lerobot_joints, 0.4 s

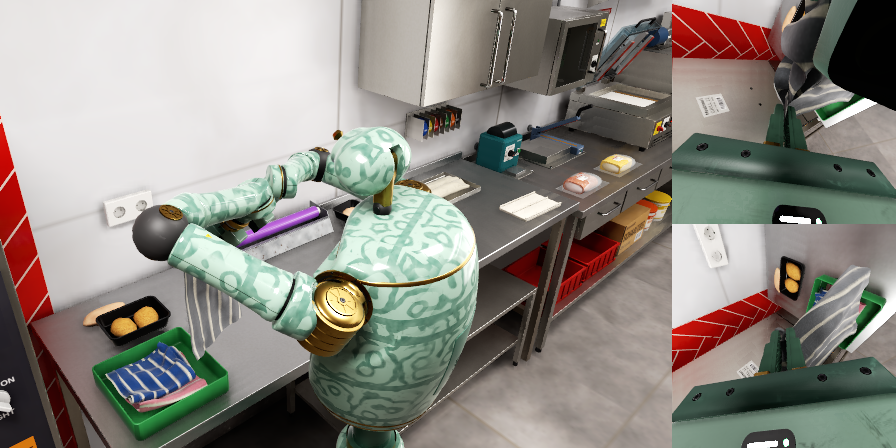R joints 91 26 -74 128 100 -131 48, 431 -61 431, 72 7 -69, -70 1 -72, 8. L joints 119 19 -101 122 -147 112 158, 435 59 436, 71 12 -69, -70 0 -72, 4. Torso joints 568. Base. Camera -272 945 1105, 33 -81 -48, -92 -39 3
{"right_j1.pos": 90.5, "right_j2.pos": 26.2, "right_j3.pos": -73.7, "right_j4.pos": 128.1, "right_j5.pos": 100.4, "right_j6.pos": -131.1, "right_j7.pos": 47.7, "right_grip.pos": 8, "left_j1.pos": 119.4, "left_j2.pos": 19.0, "left_j3.pos": -100.9, "left_j4.pos": 121.6, "left_j5.pos": -147.2, "left_j6.pos": 112.1, "left_j7.pos": 158.4, "left_grip.pos": 4, "t1.pos": 568.0, "forward.pos": 0.0, "left.pos": 0.0, "turn_left.pos": 0.0}

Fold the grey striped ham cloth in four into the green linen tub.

{"right_j1.pos": 90.0, "right_j2.pos": 23.2, "right_j3.pos": -73.9, "right_j4.pos": 122.3, "right_j5.pos": 97.4, "right_j6.pos": -130.3, "right_j7.pos": 46.4, "right_grip.pos": 4, "left_j1.pos": 117.3, "left_j2.pos": 23.4, "left_j3.pos": -101.1, "left_j4.pos": 119.4, "left_j5.pos": -147.9, "left_j6.pos": 106.0, "left_j7.pos": 153.3, "left_grip.pos": 5, "t1.pos": 568.0, "forward.pos": -0.1, "left.pos": 0.1, "turn_left.pos": 0.0}
